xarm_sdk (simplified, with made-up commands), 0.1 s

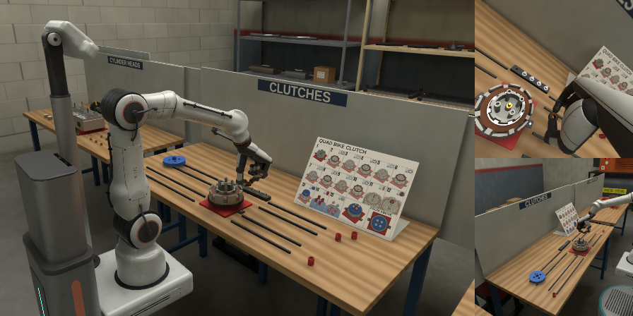R 547 29 128, -13 -2 -99, 99 2 -13, 7, tips 24 46 155, 25 86 157, 9 64 89, -14 61 80, -31 59 72. Base. Camera -380 -932 755, 62 69 -36, 75 -66 2
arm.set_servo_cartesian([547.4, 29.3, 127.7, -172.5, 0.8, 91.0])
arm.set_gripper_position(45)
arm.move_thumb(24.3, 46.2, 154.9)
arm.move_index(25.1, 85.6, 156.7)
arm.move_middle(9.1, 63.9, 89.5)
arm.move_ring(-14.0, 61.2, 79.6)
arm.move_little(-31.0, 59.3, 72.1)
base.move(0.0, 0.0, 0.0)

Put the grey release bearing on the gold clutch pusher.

arm.set_servo_cartesian([535.7, 91.0, 140.9, -172.0, 0.3, 92.6])
arm.set_gripper_position(0)
arm.move_thumb(24.6, 53.6, 151.7)
arm.move_index(26.2, 78.2, 153.1)
arm.move_middle(9.1, 63.9, 89.4)
arm.move_ring(-14.3, 60.8, 80.2)
arm.move_little(-30.6, 59.3, 72.4)
base.move(0.0, 0.2, 0.0)
